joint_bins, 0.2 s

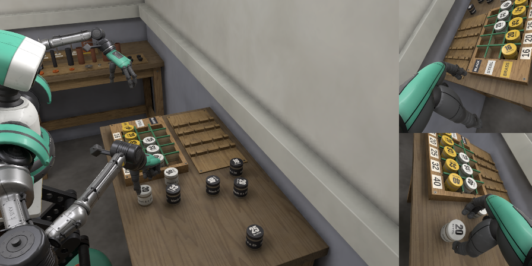R joints 65 84 -52 136 94 -58 -6, 388 -178 944, 0 1 -100, 57 82 0, 57, tips 15 11 124, 23 82 125, 6 83 125, -10 40 66, -22 39 59. L joints 51 103 -30 108 124 -68 -36, 426 392 1041, -2 0 -100, -71 70 1, 93, tips 15 7 124, 24 -101 126, 7 -101 125, -10 -40 66, -21 -39 60. Torso joints 211. Base. Camera 280 -1004 1642, 29 79 -54, 94 -34 -1

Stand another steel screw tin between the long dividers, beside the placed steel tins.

125 128 126 128 124 132 127 152 128 128 128 128 128 128 128 128 128 128 128 128 128 128 128 128 128 128 128 128 128 128 248 128 128 128 128 128 128 128 128 128 128 128 128 128 128 128 128 128 128 128
